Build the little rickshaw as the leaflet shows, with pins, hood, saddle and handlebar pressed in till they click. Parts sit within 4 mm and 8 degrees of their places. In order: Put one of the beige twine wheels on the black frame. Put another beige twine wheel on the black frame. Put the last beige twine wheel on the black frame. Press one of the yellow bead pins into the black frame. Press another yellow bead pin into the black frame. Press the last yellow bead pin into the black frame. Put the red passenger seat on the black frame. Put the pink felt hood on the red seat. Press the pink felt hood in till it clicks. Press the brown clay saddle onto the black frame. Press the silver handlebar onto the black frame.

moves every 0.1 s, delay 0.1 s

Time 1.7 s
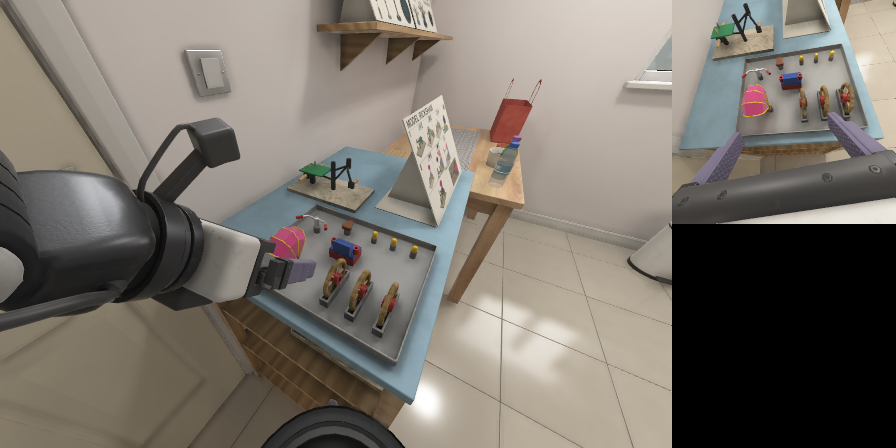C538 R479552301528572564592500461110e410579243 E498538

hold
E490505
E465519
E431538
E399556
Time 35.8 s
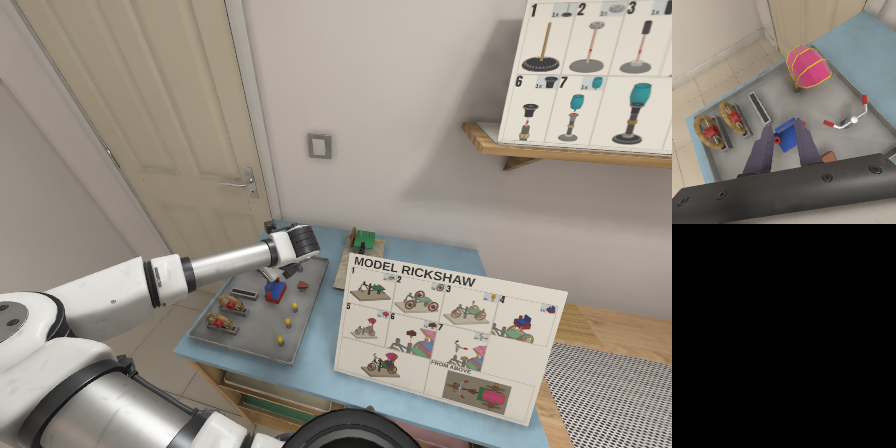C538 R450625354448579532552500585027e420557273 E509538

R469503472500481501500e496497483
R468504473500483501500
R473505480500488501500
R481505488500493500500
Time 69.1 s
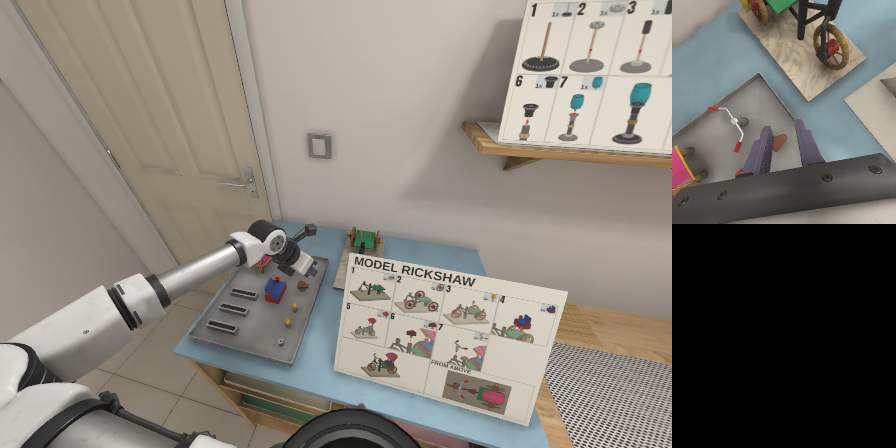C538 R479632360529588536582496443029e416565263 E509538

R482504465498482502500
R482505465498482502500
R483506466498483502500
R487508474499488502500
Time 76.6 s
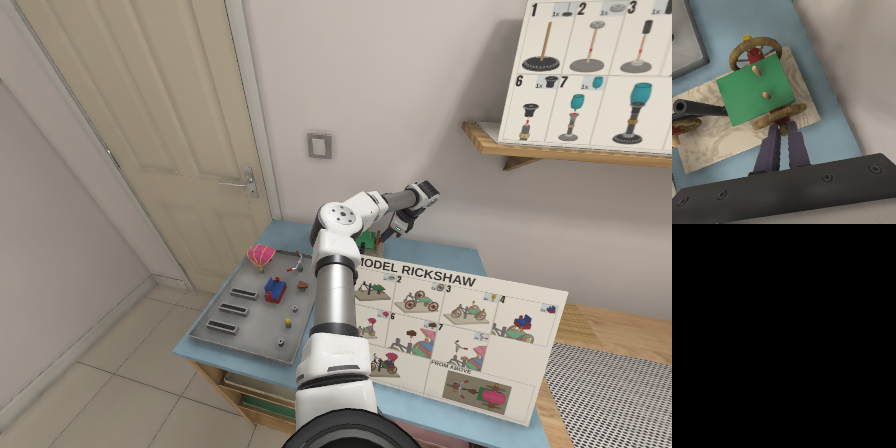C538 R542638406461591516539501592011e500570336 E509538

hold
hold
R500498500
hold
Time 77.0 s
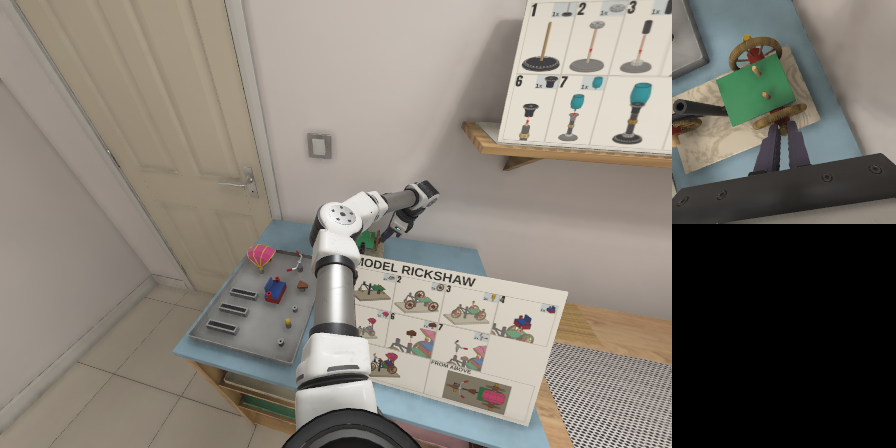C538 R542638406461591516539500592011e500570336 E509538

hold
R500498500500500500510
R500498500500500500508
hold
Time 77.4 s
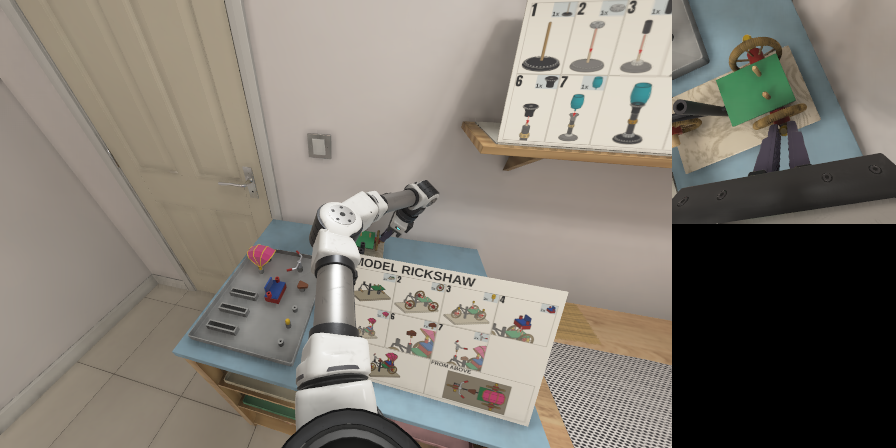C538 R542638406461591516539501592011e500570336 E509538

hold
hold
hold
hold
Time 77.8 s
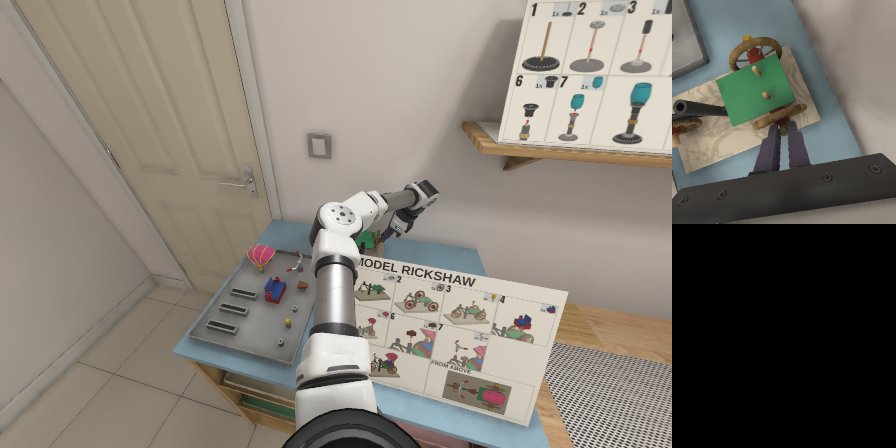C538 R542638406461591515539501592011e500570336 E509538

hold
hold
hold
hold
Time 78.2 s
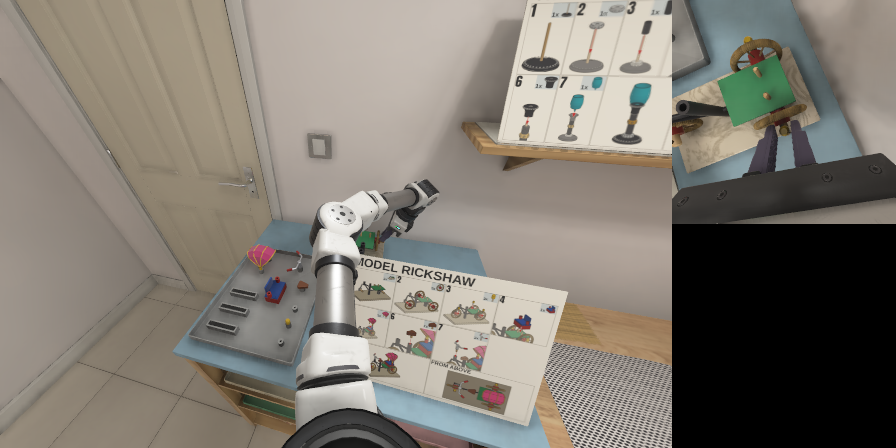C538 R542638406461591516539500592019e500569336 E509538

hold
R500501500
R500502500
hold
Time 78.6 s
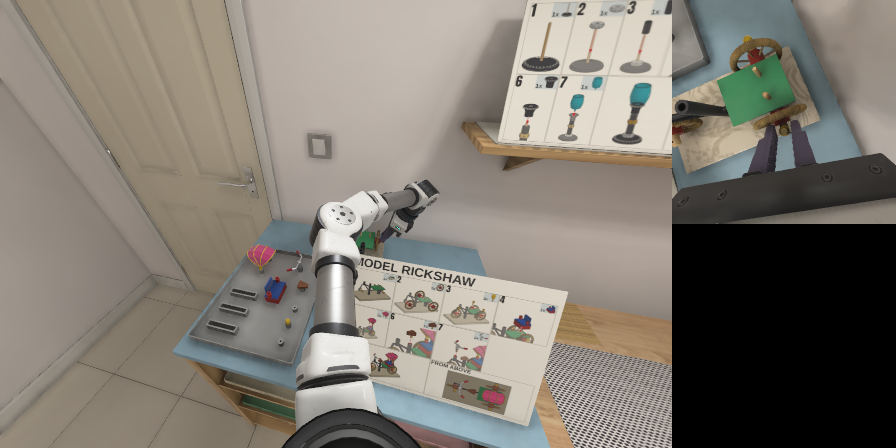C538 R542638406461591516539501592019e500570336 E509538

hold
hold
R503493499500500500510
R506484496
R507472491
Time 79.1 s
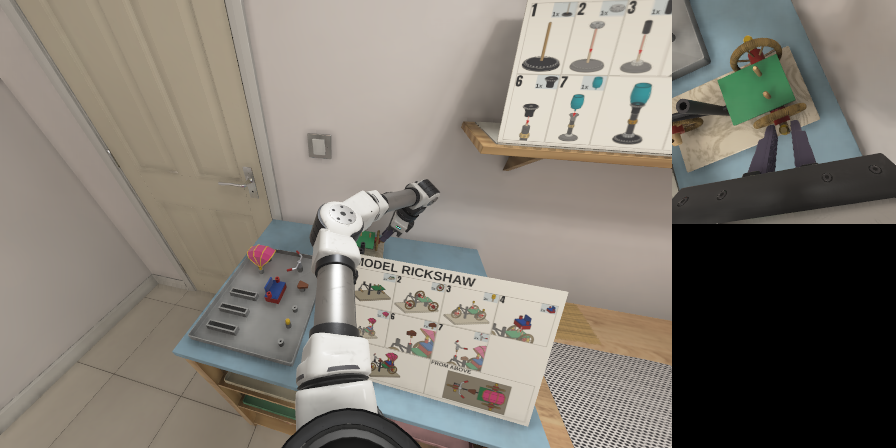C538 R542636406461591516539501592019e500569336 E509538

R504464485500499500500
R492464476
R478470469499498501500
R465480466
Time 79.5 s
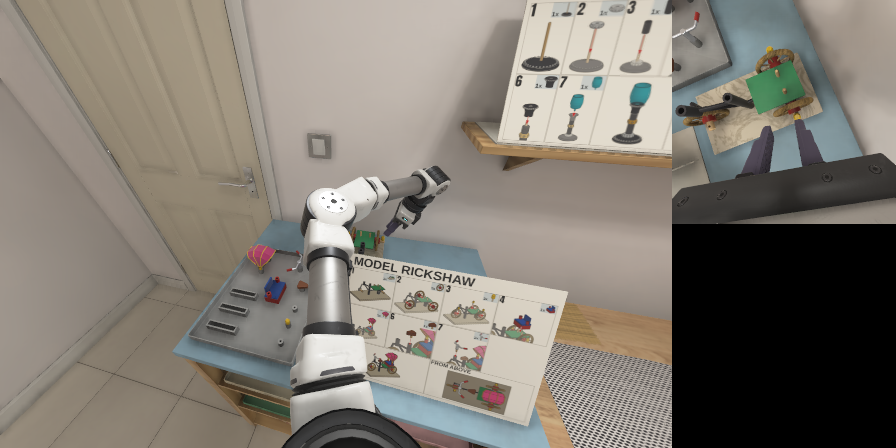C538 R542623398461591516538500593029e496561334 E509538

R460487466499498500500
R456493468499498499500
R455496470498498499500
R453500471498497498500
